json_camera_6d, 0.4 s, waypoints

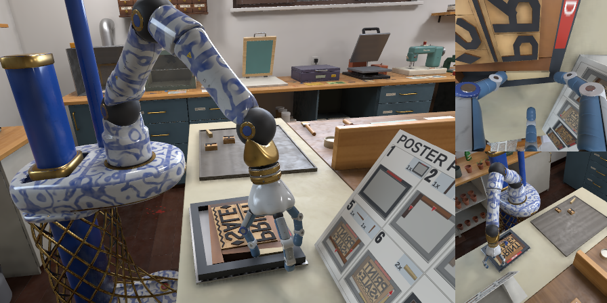R 105 198 572, 21 97 15, 90 -13 -41, 85, tips 0 -52 147, 43 25 147, -43 25 146. Base. Camera 452, -4 -92 -39
{"arm": {"position": [0.105, 0.198, 0.572], "rotation": [0.375, -0.216, 0.902, 0.903, -0.133, -0.408], "gripper": 0.085, "thumb": [0.000, -0.052, 0.147], "index": [0.043, 0.025, 0.147], "middle": [-0.043, 0.025, 0.146]}, "base": [0.000, 0.000, 0.000]}

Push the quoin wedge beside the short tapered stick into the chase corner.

{"arm": {"position": [0.100, 0.192, 0.569], "rotation": [0.373, -0.222, 0.901, 0.903, -0.137, -0.408], "gripper": 0.083, "thumb": [0.000, -0.049, 0.147], "index": [0.043, 0.025, 0.147], "middle": [-0.043, 0.024, 0.147]}, "base": [0.000, 0.000, 0.001]}
